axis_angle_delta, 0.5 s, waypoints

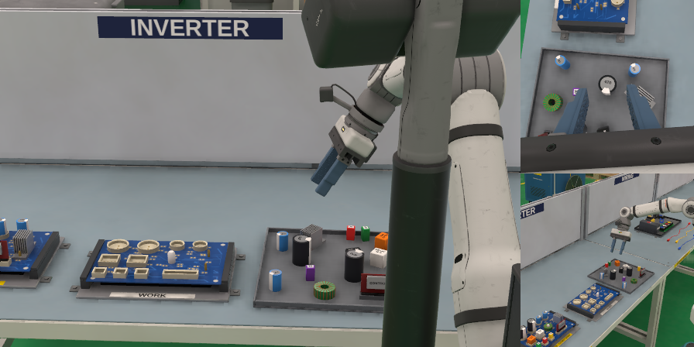R 643 172 966, -4 54 -84, 100 7 0, 43. Camera -789 309 1578, 92 -2 -38, -2 -100 0

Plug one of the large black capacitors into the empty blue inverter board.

position: -0.1 0.8 -9.1; rotation: 0.00 -0.02 1.00 0.5
